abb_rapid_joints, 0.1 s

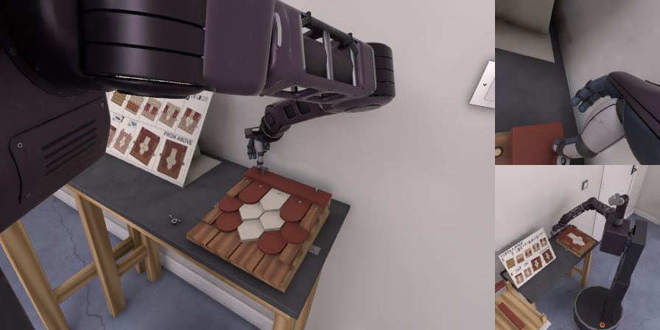R joints 76 48 -109 81 71 -24 19, 563 -206 80, 0 0 -100, 88 47 0, 46, tips 16 9 105, 20 68 105, 5 68 105, -9 33 56, -19 33 49. Torso joints 767. Base. Camera -153 -272 475, 86 11 -50, 16 -98 6
MoveAbsJ [75.8,47.9,-109.0,81.4,70.8,-23.6,19.4], vmax, fine, tool0;
g_MoveTo 46.5;
Set_thumb [15.6,8.8,104.6];
Set_index [20.0,67.7,105.3];
Set_middle [5.3,68.0,105.3];
Set_ring [-8.5,33.5,55.5];
Set_little [-18.5,33.5,49.4];
Set_torso [767.2];
Set_base [0.0,0.0,0.0];

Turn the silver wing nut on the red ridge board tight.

MoveAbsJ [76.1,47.5,-109.3,78.8,76.0,-22.7,13.9], vmax, fine, tool0;
g_MoveTo 38.8;
Set_thumb [13.8,17.0,104.4];
Set_index [20.1,67.7,105.4];
Set_ring [-8.5,33.5,55.6];
Set_little [-18.4,33.5,49.5];
